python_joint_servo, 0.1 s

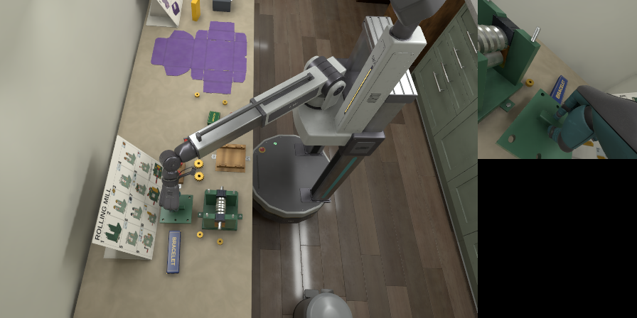R joints -32 87 268 32 -67 -63, 678 505 78, 1 -1 -100, 5 100 -1, 0, tips 15 35 121, 17 59 122, 7 33 70, -8 28 64, -17 31 56. Torso joints 704. Base. Camera 512 961 1370, -7 -47 -88, -100 3 6
arm.servo_j([-0.553, 1.513, 0.268, 0.562, -1.172, -1.106])
arm.gripper.move(0.000)
arm.move_thumb(0.015, 0.035, 0.121)
arm.move_index(0.017, 0.059, 0.122)
arm.move_middle(0.007, 0.033, 0.070)
arm.move_ring(-0.008, 0.028, 0.064)
arm.move_little(-0.017, 0.031, 0.056)
torso.move(0.704)
base.move(0.000, 0.000, 0.000)

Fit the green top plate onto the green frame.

arm.servo_j([-0.555, 1.563, 0.266, 0.552, -1.214, -1.075])
arm.move_thumb(0.022, 0.071, 0.100)
arm.move_index(0.023, 0.023, 0.104)
arm.move_ring(-0.008, 0.029, 0.063)
arm.move_little(-0.017, 0.031, 0.057)
